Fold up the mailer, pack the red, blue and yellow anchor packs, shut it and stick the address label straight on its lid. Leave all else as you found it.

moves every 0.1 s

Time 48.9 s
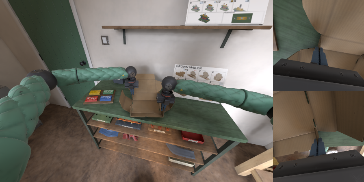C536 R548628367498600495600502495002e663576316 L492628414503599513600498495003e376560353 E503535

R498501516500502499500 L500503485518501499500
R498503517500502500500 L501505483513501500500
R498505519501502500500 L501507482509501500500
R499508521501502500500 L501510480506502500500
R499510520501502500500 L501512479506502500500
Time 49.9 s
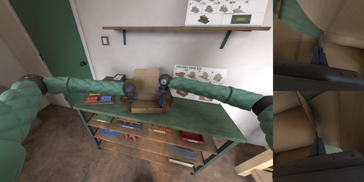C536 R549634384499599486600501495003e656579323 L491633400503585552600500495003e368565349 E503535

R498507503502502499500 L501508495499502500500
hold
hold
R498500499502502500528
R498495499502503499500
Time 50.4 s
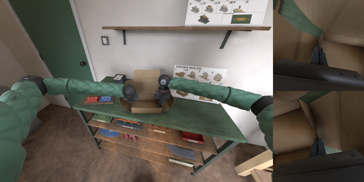C536 R549634384499599486600500494002e656579324 L491634399503585553600500494003e367565349 E503535

R498482500503510499500
R499469500503520498530
R500461500503534498500e502483501
R499461499503546497508
R499468492503552496500
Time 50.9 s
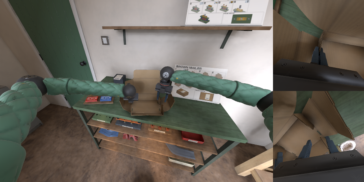C536 R548618384497600492582498443048e658572323 L491634399503585553600500494003e367565348 E503535

R498476483503552496500
R499486477503551497500
R499494476503550497500
R500502480502545497500
R499506486502536498500e500502499
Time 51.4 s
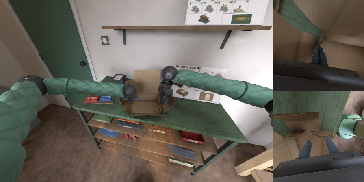C536 R548614375499600499516499401048e661571319 L491634399503585553600500494003e367565349 E503535

R499507491501524499500
R499503496501511499500
hold
hold
R500500499500499500500
R500507498500498500500
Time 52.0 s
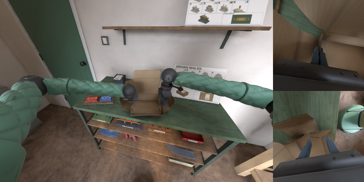C536 R548617373500600500495500400048e662571319 L491634399503585553600500494003e367565348 E503535

R501514498500497500500
R501514498500497500500
R500508500
R499502507
R499499515
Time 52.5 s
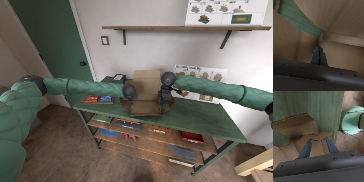C536 R548622373500600500498500400048e662574319 L491634399503585553600500494003e367565349 E503535

R500499521
R500502524
R500505525
R500507523
R500509520
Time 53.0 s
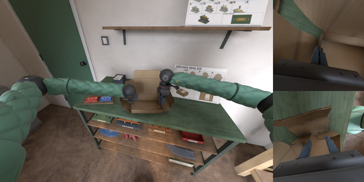C536 R549623385500600499498499400048e658574323 L492634399503585553600500494003e368565349 E503535

R500509517
R500508512
R500506507
hold
R500504501
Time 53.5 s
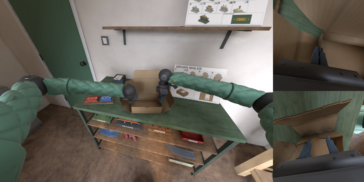C536 R549625391500600500498500400047e656575325 L492634399503585553600500494003e368565349 E503535

hold
R500503500
L501503499498500500522
L500501499
L500495497498501500526
L499477488
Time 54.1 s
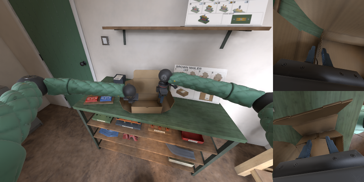C536 R549625391500600500498500400047e656575324 L492634399503585552600500494029e368565349 E503535

L498460479498500500500
L495456483490499499500
L492462494480499498500
L489465501475499497500
L486466502475499496522
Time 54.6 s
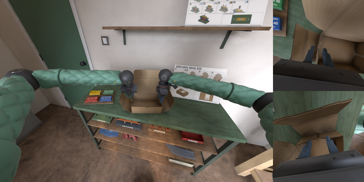C536 R549625391500600500498500400047e656575324 L488615394505595531600496495029e364555346 E503535

L476470502478499494500e485493489
L466475503482500492500
L456484504488500491500
L454495504493500490500
L453502504496500489500
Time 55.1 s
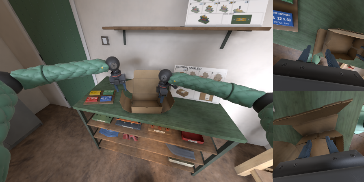C536 R549625391500600501498501400048e656575324 L471605396519598504598481498051e349556334 E503535

L456508504497500488500
L468520503498501487500e473520471
Re497502503 L480535502498501487500
L493545500499500487500
L500544499499499488500
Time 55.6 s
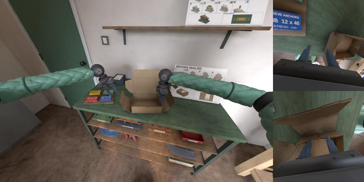C536 R549625391500600500498500400048e657574324 L456618398541591500591459499051e335566319 E503535

L503529498500500493500
L502509499
hold
hold
hold
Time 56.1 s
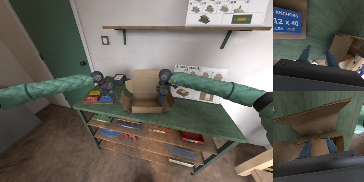C536 R549625391500600501498501400048e657574324 L457626397547588499588453499051e334570317 E503535

hold
L502499500
L503499500
hold
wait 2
L504504499
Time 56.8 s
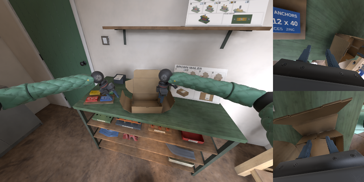C536 R549625391500600501498501400048e657574324 L457626398547588500588453499051e334571317 E503535

L509509499500500498500
L521510499500500491500
L532507499500500483503
L537503499500500479500
L536498499500500478505e507524503
